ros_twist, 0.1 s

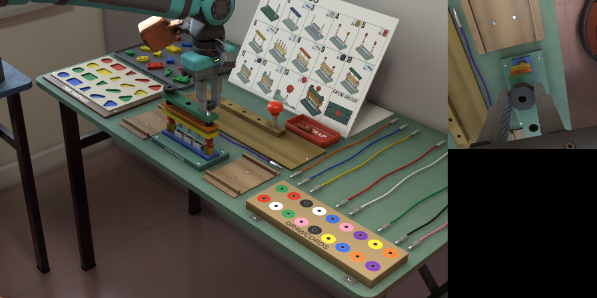R 679 -31 145, 0 0 -100, -100 -4 0, 28. Base. Camera -113 -1031 811, 55 65 -52, 77 -64 1

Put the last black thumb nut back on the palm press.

twist: {linear: {x: 0.000, y: 0.003, z: -0.017}, angular: {x: 0.00, y: 0.00, z: 0.00}}
gripper: {position: 0.015}
cmd_vel: {linear: {x: 0.000, y: 0.000}, angular: {z: 0.00}}
